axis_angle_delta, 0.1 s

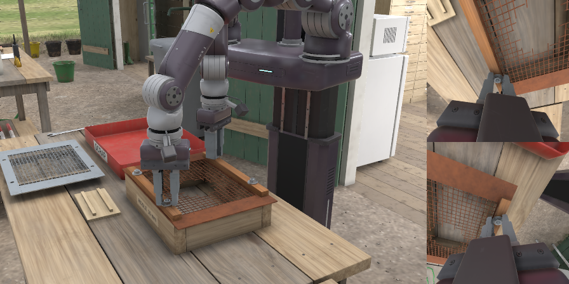R 319 44 101, 1 0 -100, -97 -26 -1, 21. L 572 160 102, 1 0 -100, -70 71 -1, 21. Base. Camera 1095 825 532, -66 -67 -34, -71 70 0

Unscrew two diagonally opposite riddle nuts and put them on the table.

right position: 0.0 0.0 0.0; rotation: 0.73 -0.68 -0.02 0.2
left position: 0.0 0.0 0.0
base: 0.0 0.0 0.0
